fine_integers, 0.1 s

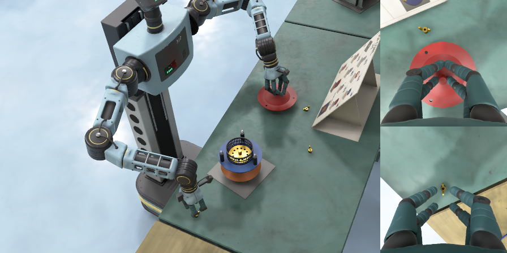R 455 -407 865, 0 0 -100, 92 -40 0, 22, tips 18 -19 131, 19 19 131, -19 19 131, -19 -19 131. L 454 249 878, 33 -9 -94, -27 -96 0, 0, tips 19 8 131, 19 -6 130, -19 -17 131, -19 13 131. Base. Camera 1097 -1034 2292, -46 49 -74, 81 57 -13
45538,-40717,86547,-26297,-17148,-11,2205,1850,-1906,13132,1857,1918,13094,-1857,1943,13113,-1857,-1913,13117,45408,24918,87785,30211,-4198,5373,0,1871,758,13057,1857,-573,13041,-1857,-1664,13084,-1857,1313,13097,0,0,0

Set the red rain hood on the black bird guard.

45541,-40742,86531,-26292,-17144,-13,2170,1850,-1901,13135,1857,1849,13109,-1857,2002,13121,-1857,-1991,13126,45488,20693,91788,29989,-5055,5309,0,1871,630,12934,1857,-224,12908,-1857,-1153,12903,-1857,808,12901,2,2,0
